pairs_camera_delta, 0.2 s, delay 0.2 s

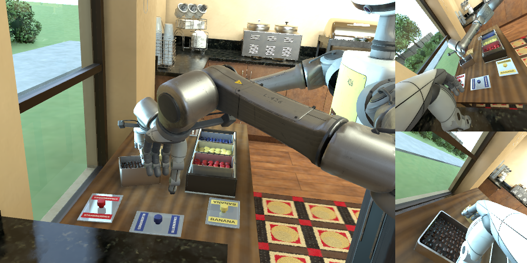R -211 81 1256, -8 92 39, -23 -40 89, 104, tips 8 -18 129, 24 119 132, 6 121 131, -11 121 127. L -63 98 718, -6 93 37, 42 36 -83, 57, tips 13 -14 134, 25 -87 136, 7 -87 135, -11 -88 131. Base. Camera 660, 7 -93 -37

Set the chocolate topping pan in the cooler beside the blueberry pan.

R: position x=-11 y=+33 z=+14 rotation rx=+0.1 ry=-0.1 rz=+0.3 thumb thumb_x=+1 thumb_y=+0 thumb_z=+0 index index_x=+0 index_y=+5 index_z=-3 middle middle_x=+0 middle_y=+0 middle_z=-1 | L: position x=+0 y=+0 z=+0 grip=-1 thumb thumb_x=+0 thumb_y=+0 thumb_z=+0 index index_x=+0 index_y=+0 index_z=+0 middle middle_x=+0 middle_y=+0 middle_z=+0 ring ring_x=+0 ring_y=+0 ring_z=+0 | base forward=+0 left=+0 turn_left=+0.0
